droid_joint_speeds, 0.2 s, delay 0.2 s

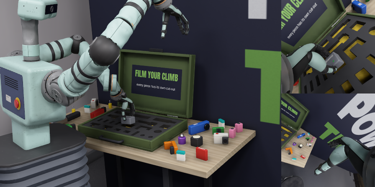R joints 22 121 20 86 150 -107 47, 377 -446 526, 0 0 -100, 100 0 0, 81, tips 13 -10 103, 18 89 104, 3 90 105. L joints 102 28 -105 104 84 -81 149, 455 -8 83, -9 -11 -99, -96 -27 11, 34, tips 13 -14 105, 18 -61 106, 4 -61 105. Torso joints 283. Base. Camera -648 -1624 780, 57 77 -29, 79 -61 -6

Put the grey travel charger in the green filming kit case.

[0.00, 0.00, 0.00, 0.00, 0.00, 0.00, 0.00, 0.00, 0.000, 0.000, 0.000, 0.000, 0.000, 0.000, 0.000, 0.000, 0.000, -0.04, -0.01, -0.02, -0.01, -0.05, 0.01, 0.01, 0.75, 0.000, 0.000, 0.000, 0.000, 0.000, 0.000, 0.000, 0.000, 0.000, 0.000, 0.000, 0.000, 0.00]
